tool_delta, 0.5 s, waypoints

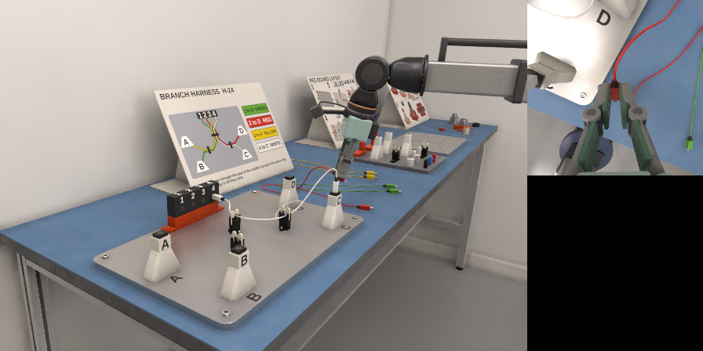R 185 274 948, -21 97 9, 6 -8 99, 10. Base. Camera 383, 1 29 96, 100 -2 0

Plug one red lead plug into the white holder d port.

R596511473495595515490 B500500500
